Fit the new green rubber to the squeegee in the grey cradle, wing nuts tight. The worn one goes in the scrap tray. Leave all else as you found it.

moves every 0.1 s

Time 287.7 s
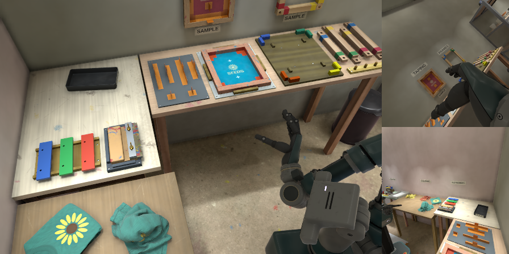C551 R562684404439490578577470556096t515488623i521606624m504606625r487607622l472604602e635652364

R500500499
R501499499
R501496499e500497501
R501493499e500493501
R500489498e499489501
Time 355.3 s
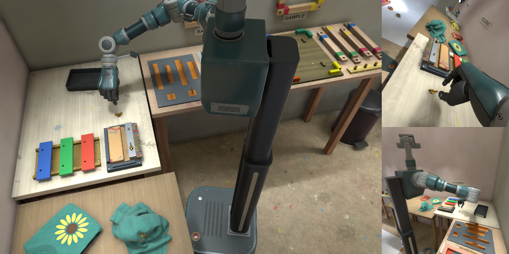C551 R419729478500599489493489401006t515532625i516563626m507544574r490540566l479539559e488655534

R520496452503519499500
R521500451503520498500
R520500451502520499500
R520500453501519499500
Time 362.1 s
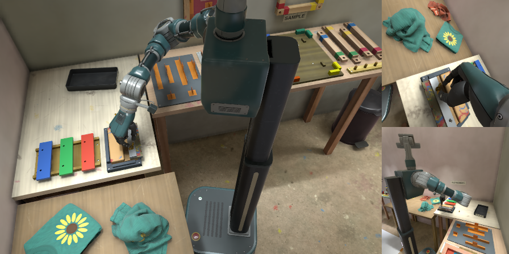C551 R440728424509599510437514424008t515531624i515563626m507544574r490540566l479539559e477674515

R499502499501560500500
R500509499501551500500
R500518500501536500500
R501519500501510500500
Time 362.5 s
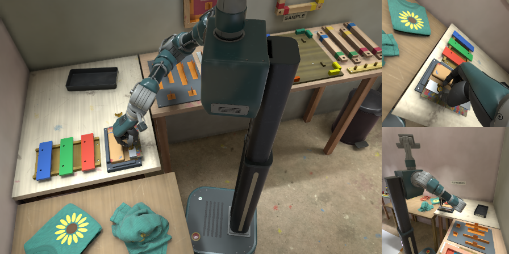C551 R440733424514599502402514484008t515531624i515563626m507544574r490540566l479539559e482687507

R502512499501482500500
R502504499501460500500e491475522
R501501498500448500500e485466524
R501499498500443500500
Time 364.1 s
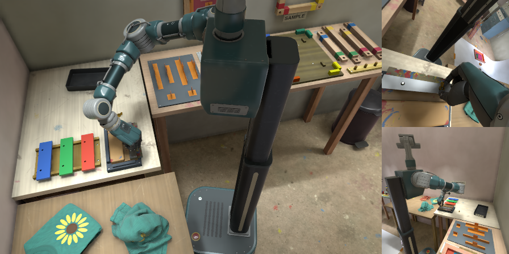C551 R440735424486599500599514497002t516535624i516560624m507544572r490540563l478539557e453661492

R501500500501440501500m500500497r500500497e485488469
R501497500501447501500t500507498i501493498m500500497r500500497l501501498
R501488499501474500500t499503499i501496499m500500497l501501498
R501481499501506500500t498500500i500498499m500500497r500500497l500500498
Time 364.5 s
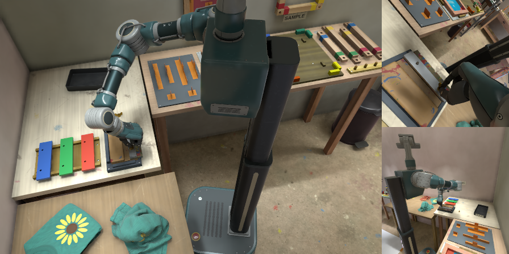C551 R440732424488599493587514548000t516540622i517555623m507544568r490540560l479540555e448656483

R500484499500534500500i500501501m500500497l500500498
R501492499500550500500t499491502i499507502m499499506r500500506l500499505e510505525
R501497499500558500500e513507530
R500498498500559500500i499505501
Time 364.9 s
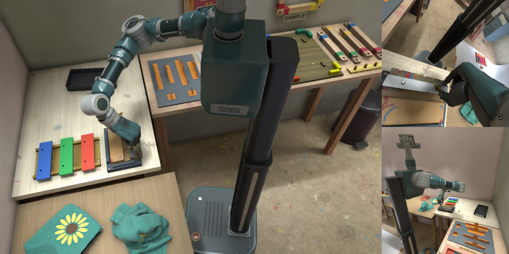C551 R440728424486599501599514492003t515534623i516560625m506543572r490540564l479539558e452657492

R500499498500559499500t500498501m500500502
R500499498500559499500e521505535
R500499498500560500500
R500499498500559500500
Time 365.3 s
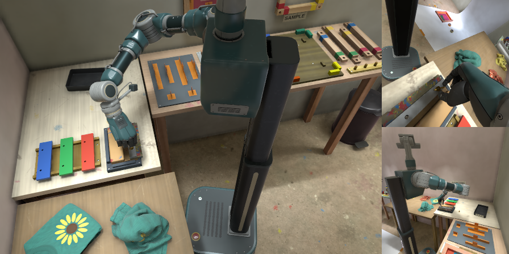C551 R440728424493599512551514415006t515531624i515562625m506543574r490540566l479539559e460660506

R501500498500558500500
R501500498499557500500e531523522
R500499498499556500500e539542514
R500500500500557500500e538544506
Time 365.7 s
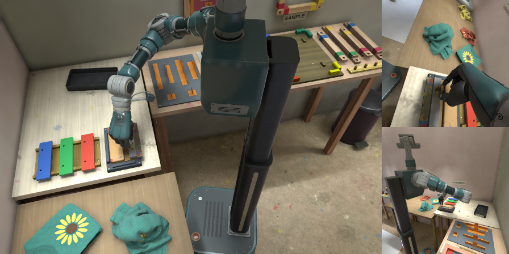C551 R440728423504599513476514404006t515531624i515562625m506543574r490540566l479539559e472668515

R499500501501558500500
R499500500501559500500
R499501499500559500500
R500503499500558500500
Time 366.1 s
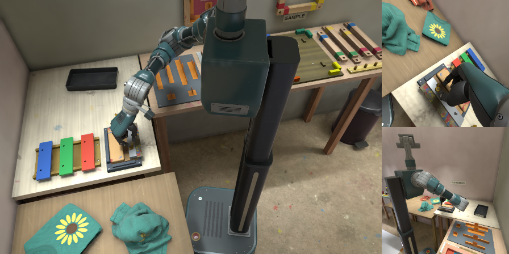C551 R440728424513599506414514452006t515531624i515562625m506543574r490540566l479539559e481682512

R501511500501546500500
R501519500501530500500
R501518499501502500500
R501509498501476501500e495487514
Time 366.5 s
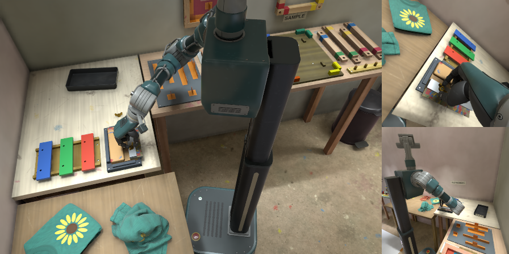C551 R440734423514599502403514481006t515531624i515562625m506543574r490540566l479539559e486691505

R501502499501455501500
R501500499501445500500
R502499498500442500500
R502499497500442501500
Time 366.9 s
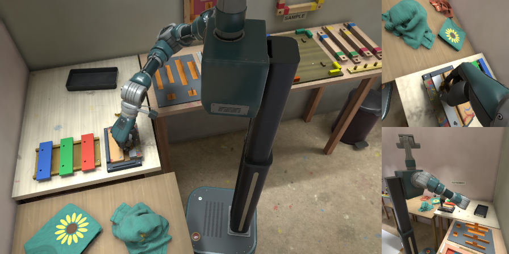C551 R440734424508599512445515418007t516531625i515563625m506543574r490540566l479539559e480679513

R502499498499444501500
R502499498499445500500
R502499498500444500500t499500500i500499500
R502500498500442500500
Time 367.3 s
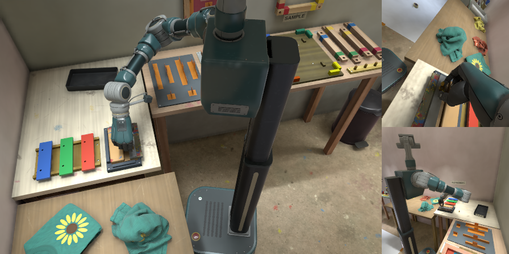C551 R440734424497599514519515403007t516531625i515563625m506543574r490540566l479539559e470669512

R503500499500441500500
R503500499500440500500t498501500
R502499500500440500500i500499500
R502500500500440500500t499501499
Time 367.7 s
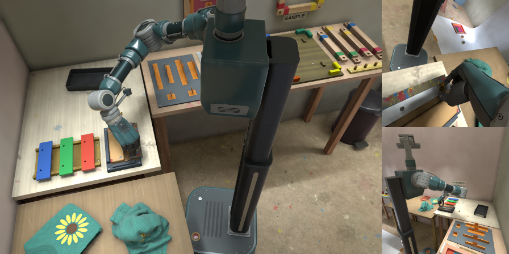C551 R440734424488599507584514448007t515531625i515563626m506543574r490540566l479539559e460666501

R502500500500440500500t499501499i500499500e478489465
R502500500501440501500
R501500500501441501500e479480467
R501500500500441501500
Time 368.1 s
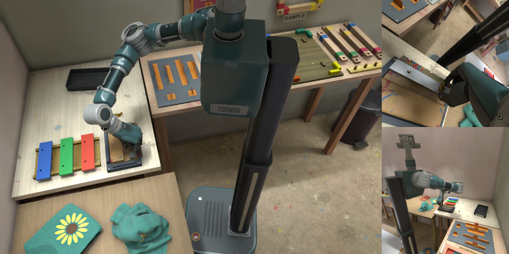C551 R440734424486599496595514528007t515530624i515562626m506543574r490540566l479539559e452661488

R500500500500455500500
R501500499500477500500t499502500
hold
hold
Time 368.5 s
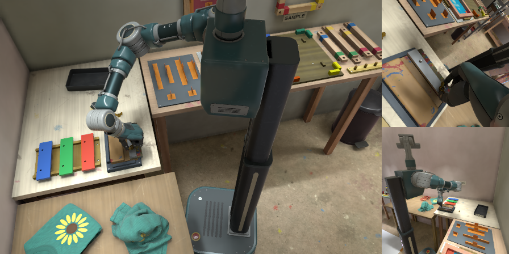C551 R440734424488599492582514555007t515531624i515562626m506543574r490540566l479539559e449658483

R501498499501502500500
R501489499501509500500i500499499
R501481498500518500500t500502499
R501483499500535500500
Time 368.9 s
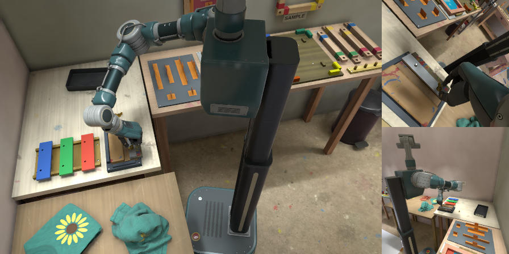C551 R440731424487599494588514545005t514532624i515561625m506543574r490540566l479539559e449657484

R501492499500550500500t501500500i500501500e510505525
R501497499500558499500i500501501e514507531
R500498498500559500500
R500498498500559500500t500499500
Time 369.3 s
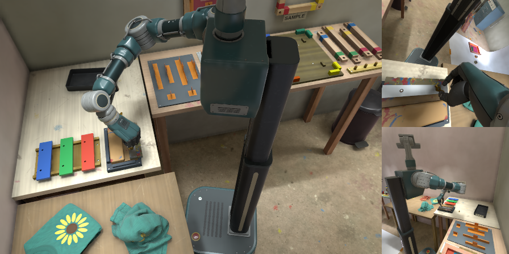C551 R440728424487599506592514463006t515532624i516562626m506543574r490540566l479539559e454660495

R500499498500559500500e522506536
R500499498499559500500
R500500498499559500500
R500500498500558500500
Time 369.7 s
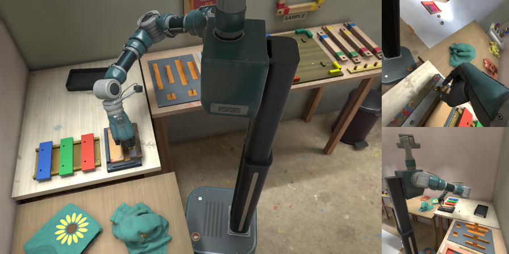C551 R440728424494599513545514412006t515531624i516562626m506543574r490540566l479539559e463662509

R501500498500557500500e527515523
R500500498499556500500e533530516
R500500499499557500500
R500500500500558500500e527531501
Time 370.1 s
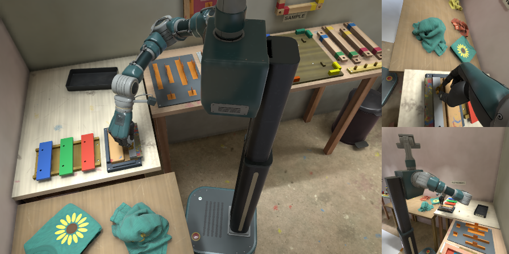C551 R440728424505599513468514406006t515531624i516562626m506543574r490540566l479539559e475671515

R500500500501559500500
R500501500501559500500
R499502499500559500500
R500510499500548500500
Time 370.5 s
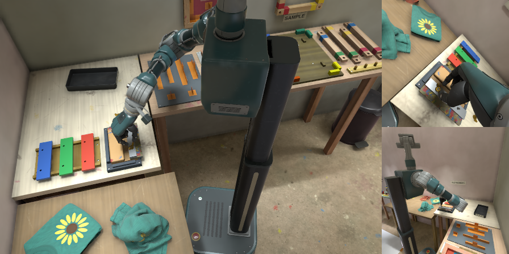C551 R440728424513599505410514459006t515531624i516562626m506543574r490540566l479539559e482684510

R501519500501532500500
R501518500502504500500e503505498
R501510499501478500500e495487513
R501503499501457501500e490474524
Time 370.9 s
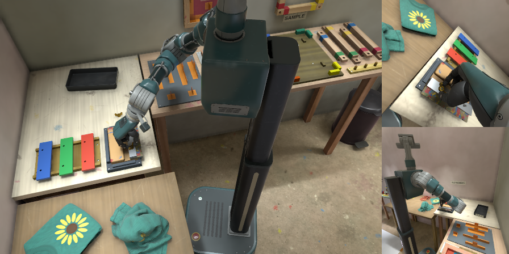C551 R440734424514599504405514471006t515531624i516562626m506543574r490540566l479539559e484688507

R502501498500446501500
R502499497500442500500
R502499497500442500500
R502499498500443500500
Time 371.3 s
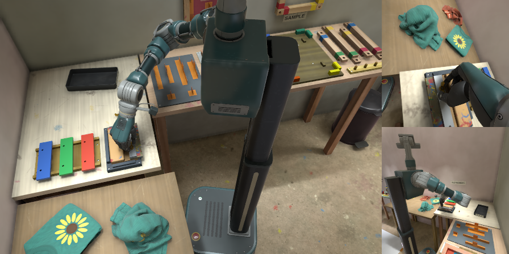C551 R440735424506599514460515409007t516531624i515563626m506543574r490540566l479539559e477675514

R502499498499445500500
R502499499499444500500
R503499499499442500500i500499499
R503499499500441500500t499501501
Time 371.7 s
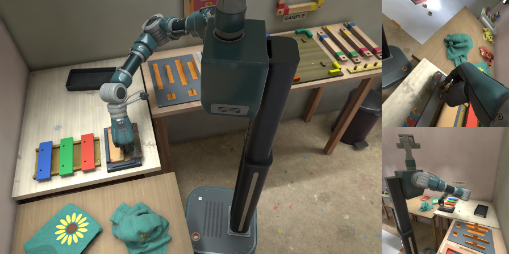C551 R440734424495599513536514408007t515531624i515563626m506543574r490540566l479539559e467667510

R503500499500440500500
R503500499500440500500
R502500500500440500500
R502499500500440500500t500500499e478490465
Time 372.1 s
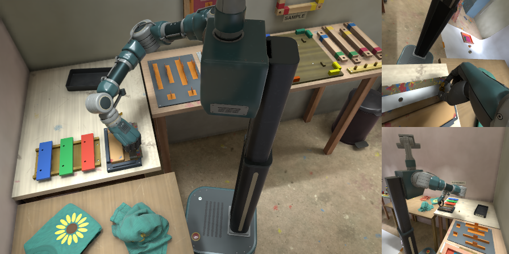C551 R440734424487599505593514465007t515531625i515562625m506543574r490540566l479539559e458665498

R501500500500441501500
R501500500500441501500
R501500500501441501500e485487470
R501494500501457500500
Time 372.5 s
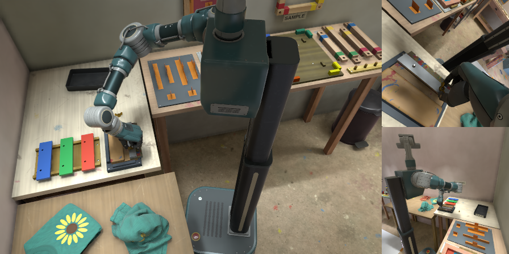C551 R440734424487599494589514544007t516530624i515562625m506543574r490540566l479539559e451661485

R501484499501487500500t499501499
R501481499500519500500
R501487499500543500500t499501500
R500495499500555500500e512508527
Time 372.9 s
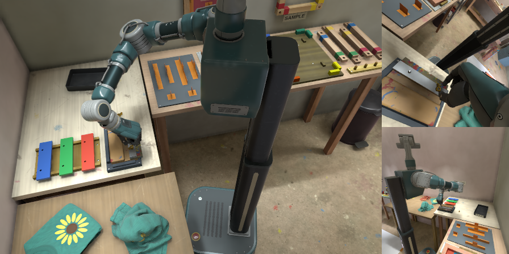C551 R440729424486599498598514514006t515531624i516562625m506543574r490540566l479539559e451659488

R500498498500559499500e515508531
R500498498500559500500
R501498498500559500500
R500499498499559500500e523506535
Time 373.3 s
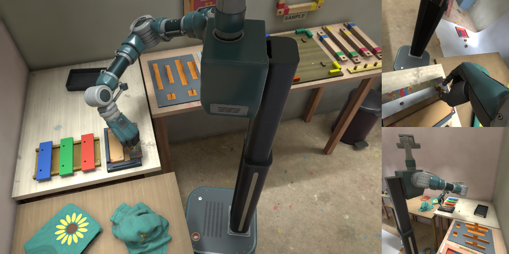C551 R440728424489599510577515437006t515532624i516562625m506543574r490540566l479539559e458662501

R500500498499560500500
R500500498500559500500
R501500498500557500500
R500499498499556500500e532526519
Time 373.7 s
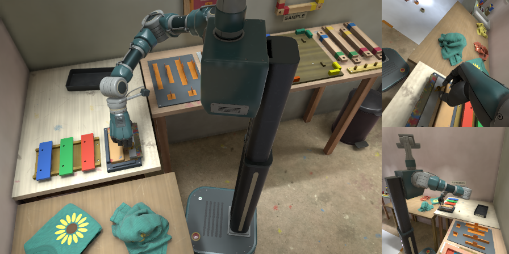C551 R440728424499599515507515401006t515532624i516562625m506543574r490540566l479539559e467664512

R500499499499557500500e535536511
R500500500500558500500
R499500499500558500500
R499501499500559500500
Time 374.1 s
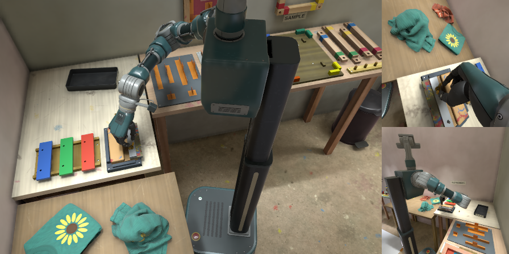C551 R440728424509599511442514420006t515532624i516562625m506543574r490540566l479539559e479677515

R500502499501560500500
R500505500501554500500
R501514499501540500500
R501519500
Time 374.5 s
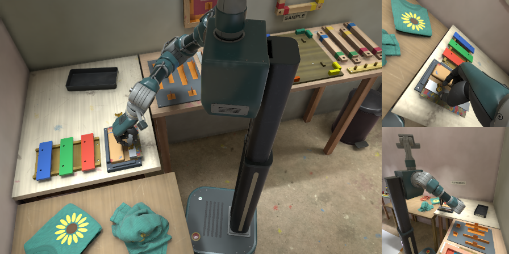C551 R440730424514599502403514479006t515532624i516562625m506543574r490540566l479539559e484689506

R501515499501491500500
R501507499501467500500
R502502498500450501500e488469526
R502499498500443501500
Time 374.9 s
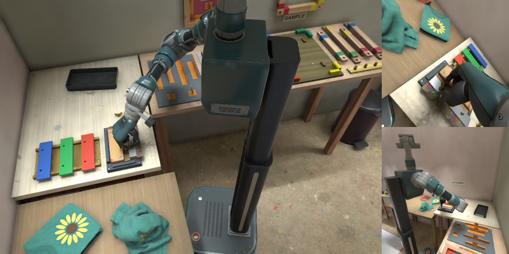C551 R440734424511599509422514439006t515531624i515562625m506543574r490540566l479539559e483685511

R502499498500442500500
R502499498500443500500
R502499498499443500500i500500501
R502499499499442500500
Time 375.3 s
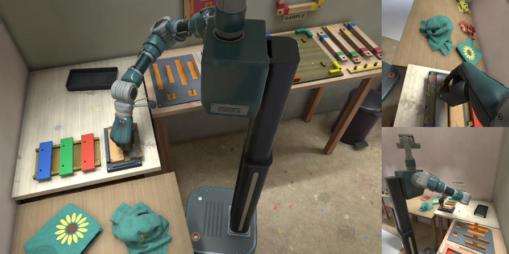C551 R440734424503599514478515404006t516532624i515563625m506543574r490540566l479539559e474672514

R502500499500441500500t499499500
R502500499500440500500
R502500499500440500500
R502500499500440500500
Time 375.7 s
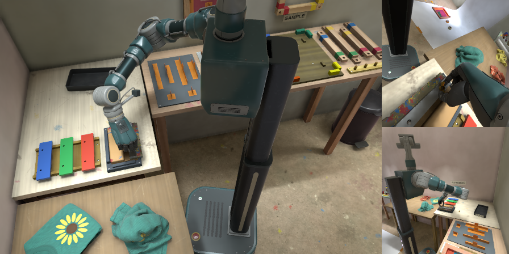C551 R440734424492599512556515418007t515531624i515563626m506543574r490540566l479539559e463667506

R502500500500440500500i500498499
R502500500500440500500
R502500500500441500500e479489466
R502500500500441501500t499501500e479482468
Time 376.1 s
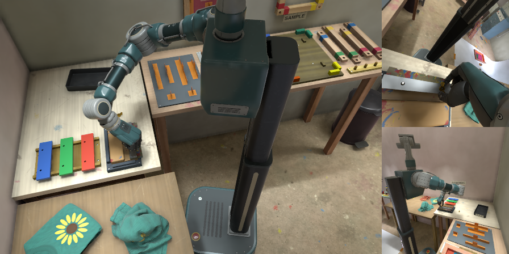C551 R440734424486599501598514487007t515530624i515562625m506543574r490540566l479539559e455664492

R501500500501441501500
R500500500501446500500e486485473
R501500500501466500500
R501499500500487500500
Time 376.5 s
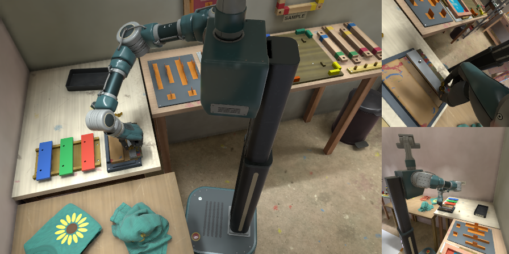C551 R440734424488599493583514554007t515531625i515562625m506543574r490540566l479539559e449658483

R501500499500498500500
Rt499502500
R501498499500502500500
R501488499500509500500
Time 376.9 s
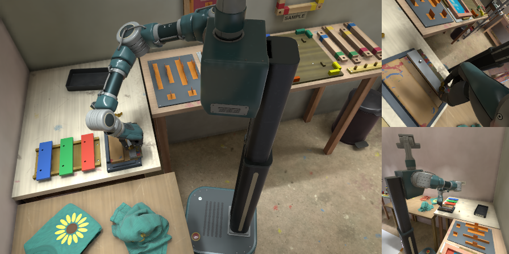C551 R440734424488599493584514553007t515531625i515562625m506543574r490540566l479539559e449658483

R501481499500520500500
R501484498500536500500
R501492498500551500500t501500500i500501500e510506525
R501497498500558500500t501499500e514508530
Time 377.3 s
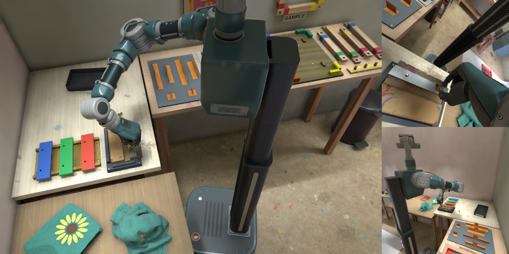C551 R440728424486599500599514501005t514532625i515562625m506543574r490540566l479539559e451658489

R501498499500559499500
R501498498500559499500
R500499498500559500500e521505535
R500499498500559500500
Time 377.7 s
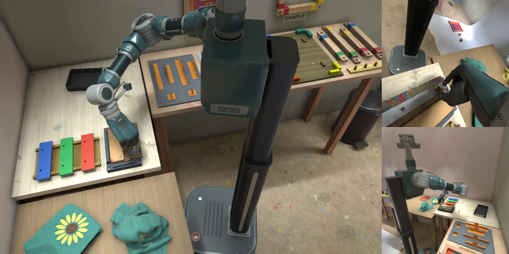C551 R440728424490599511568515428006t515531625i516562625m506543574r490540566l479539559e459662503

R500500499500559500500
R500500498499558500500
R500500498499557500500e528518522
R500500498500557500500e533532514
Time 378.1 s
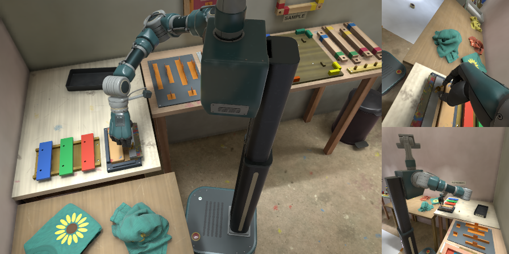C551 R440728424501599514495514401007t515531625i516562625m506543574r490540566l479539559e468665514

R500500499500557500500
R500500500500558500500
R500500500500558500500
R500501499500559500500
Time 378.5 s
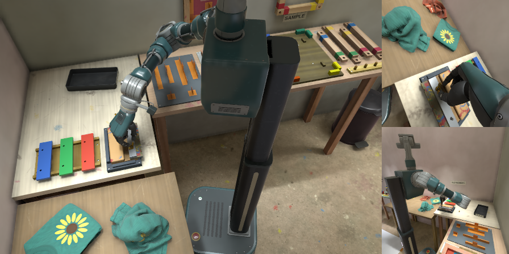C551 R440728424511599509425514435007t515531625i516562625m506543574r490540566l479539559e479677514

R500503499501558500500
R500511499501547500500
R500519499501530500500
R501517500501501500500
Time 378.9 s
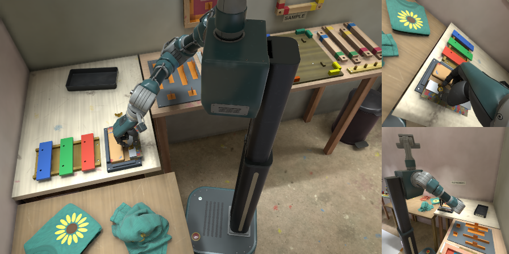C551 R440733423514599502402514484007t515531625i516562625m506543574r490540566l479539559e484689505

R502509499501475500500
R501502499501456501500
R502501498500446500500
R502500498500442500500e480463519
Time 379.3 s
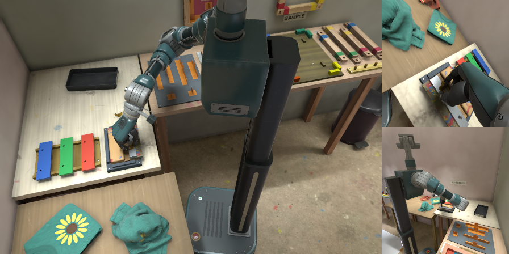C551 R440734424510599510430514430007t516531625i515563625m506543574r490540566l479539559e482682512

R502499498500442500500
R502499498500444501500
R502499498499445500500i500499500
R502500498499444500500
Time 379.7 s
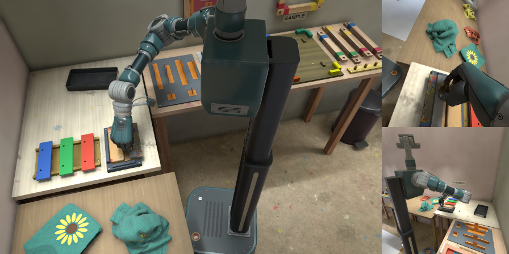C551 R440734424500599514499514401007t516531625i515563625m506543574r490540566l479539559e472670514

R502500499500442500500t499501499
R503500499500441500500t498501499
R503500499500440500500
R502500499500440500500
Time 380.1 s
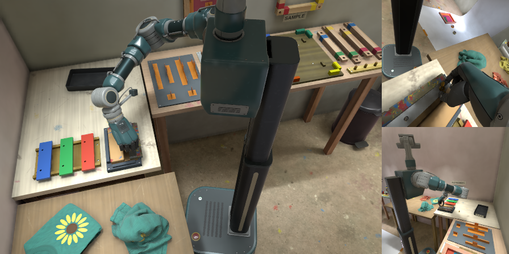C551 R440734424490599510572514432007t515531624i515562625m506543574r490540566l479539559e462666504

R502499500500440500500i500499500
R502500500500440500500e478490465
R501500500500440501500
R501500500501441501500
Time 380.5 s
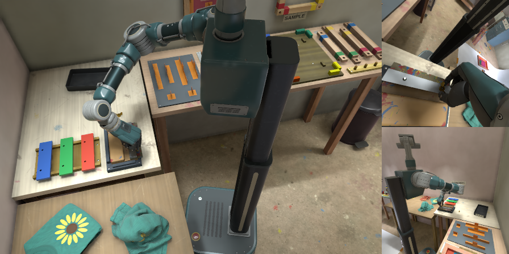C551 R440734424486599498599514507007t515531624i515562626m506543574r490540566l479539559e453662491

R501500500501441501500
R501493500501460500500
R501484499500490500500e495488498
R501482499500522500500t500502501e501493512
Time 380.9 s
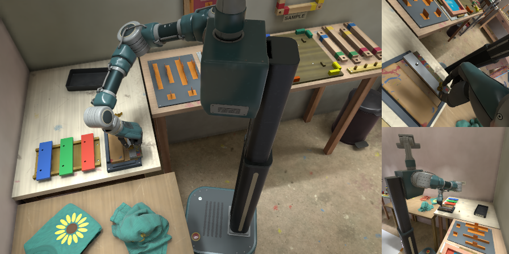C551 R440730424488599494588514545006t514531624i515562626m506543574r490540566l479539559e449658484

R501488499500544500500t500501501e507501521
R500495499500556500500t501500500
R500497498500559500500
R501498498500559500500
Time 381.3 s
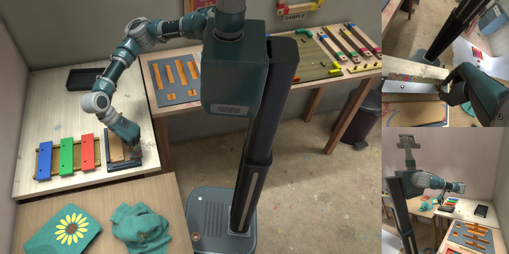C551 R440728424487599504595514471006t515532624i515562626m506543574r490540566l479539559e454660494

R501499498500559500500e521507535
R500500498500560500500
R499499498499560500500
R500499498499558500500
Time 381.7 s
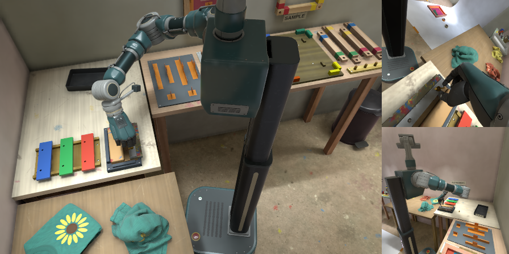C551 R440728424494599513542514411006t515532624i515562626m506543574r490540566l479539559e463663508

R500500498499557500500
R500500498500556500500e531526517
R500500499500557500500e534535510
R500500500500558500500
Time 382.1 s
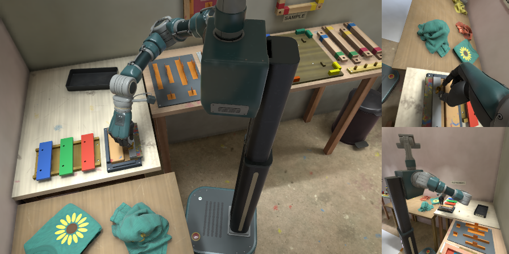C551 R440728424505599513466514407006t515532624i515562626m506543574r490540566l479539559e474672515

R499500500500558500500
R499500499500559500500
R500502499500560500500
R500506499500553500500
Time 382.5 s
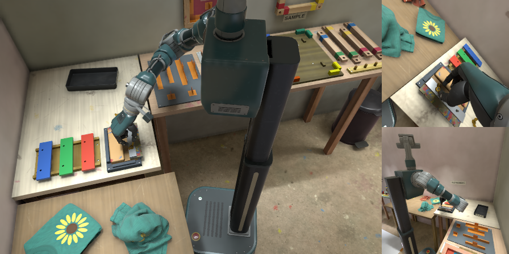C551 R440728424512599506413514452006t515532624i515562626m506543574r490540566l479539559e482684511

R501516499501539500500
R501519499501516500500
R501514499501488500500
R501505499501464500500
